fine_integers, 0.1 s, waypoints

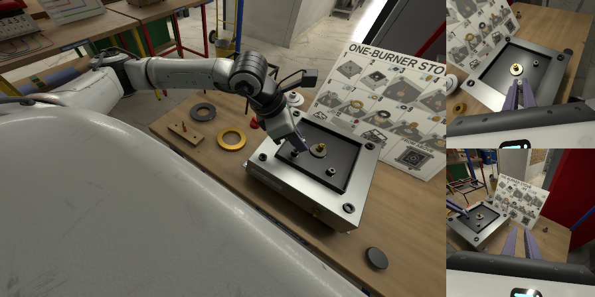R 456 -336 1113, 73 39 -56, 47 -88 0, 19. L 478 57 935, 39 -52 -76, -80 -60 1, 12. Base. Camera 127 46 1300, 46 37 -81, 63 -78 0
45550,-33606,111347,-25106,-6240,-13333,1942,47834,5710,93455,24059,-11964,8791,1153,0,0,0

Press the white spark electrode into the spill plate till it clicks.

45527,-33654,111357,-25109,-6238,-13328,1942,47834,5710,92655,24101,-11827,8827,101,6,0,0
